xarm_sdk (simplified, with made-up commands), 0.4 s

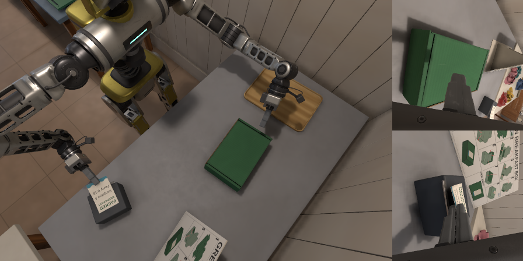R 199 -432 102, 93 -15 -34, 33 -7 94, 0. L 568 127 161, 20 -69 -69, 3 -70 71, 0. Base. Camera 578 -301 926, -24 30 -92, 79 62 0
right.set_servo_cartesian([198.6, -431.6, 101.7, 109.8, -0.7, 80.7])
right.set_gripper_position(0)
left.set_servo_cartesian([567.6, 127.2, 161.3, 134.3, -7.0, 9.4])
left.set_gripper_position(0)
base.move(0.0, 0.0, 0.0)

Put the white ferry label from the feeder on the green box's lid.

right.set_servo_cartesian([199.3, -430.6, 167.7, 109.8, 0.3, 81.1])
left.set_servo_cartesian([567.7, 127.1, 161.2, 134.4, -7.0, 9.4])
base.move(-0.2, 0.1, 0.0)
